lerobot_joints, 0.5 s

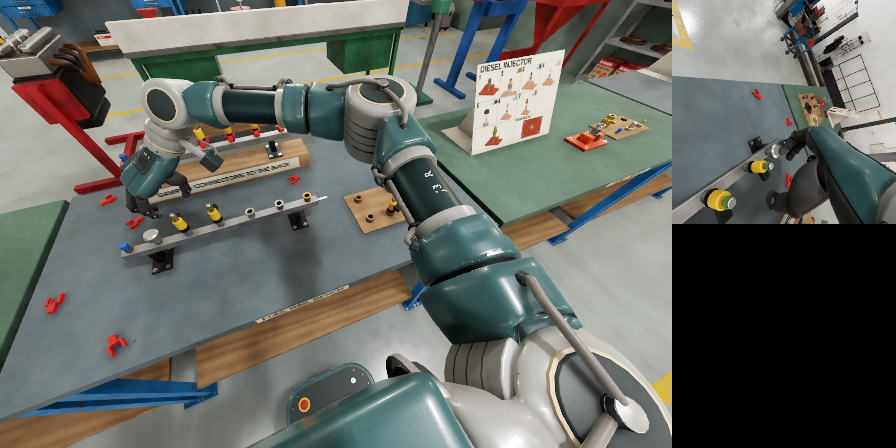R joints 96 10 -93 73 119 -55 -68, 565 186 187, 31 14 -94, -45 89 -2, 52, tips 15 13 124, 24 80 125, 7 80 125, -10 40 65, -21 39 58. Torso joints 721. Base. Camera 124 -27 553, 55 -22 -80, -37 -93 0
{"j1.pos": 96.2, "j2.pos": 10.0, "j3.pos": -92.9, "j4.pos": 73.2, "j5.pos": 118.7, "j6.pos": -55.3, "j7.pos": -67.8, "grip.pos": 54, "thumb_x.pos": 14.8, "thumb_y.pos": 13.3, "thumb_z.pos": 124.5, "index_x.pos": 23.6, "index_y.pos": 80.2, "index_z.pos": 125.1, "middle_x.pos": 6.5, "middle_y.pos": 80.1, "middle_z.pos": 125.3, "ring_x.pos": -9.7, "ring_y.pos": 40.4, "ring_z.pos": 64.6, "little_x.pos": -21.1, "little_y.pos": 38.9, "little_z.pos": 57.7, "t1.pos": 720.9, "forward.pos": 0.0, "left.pos": 0.0, "turn_left.pos": 0.0}

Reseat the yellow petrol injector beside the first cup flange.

{"j1.pos": 95.0, "j2.pos": 8.3, "j3.pos": -92.3, "j4.pos": 70.4, "j5.pos": 119.2, "j6.pos": -56.8, "j7.pos": -69.9, "grip.pos": 54, "thumb_x.pos": 14.9, "thumb_y.pos": 13.4, "thumb_z.pos": 124.5, "index_x.pos": 23.6, "index_y.pos": 80.8, "index_z.pos": 124.9, "middle_x.pos": 6.6, "middle_y.pos": 80.2, "middle_z.pos": 125.3, "ring_x.pos": -9.7, "ring_y.pos": 40.2, "ring_z.pos": 66.3, "little_x.pos": -21.1, "little_y.pos": 38.9, "little_z.pos": 59.4, "t1.pos": 721.0, "forward.pos": -0.1, "left.pos": 0.0, "turn_left.pos": 0.0}
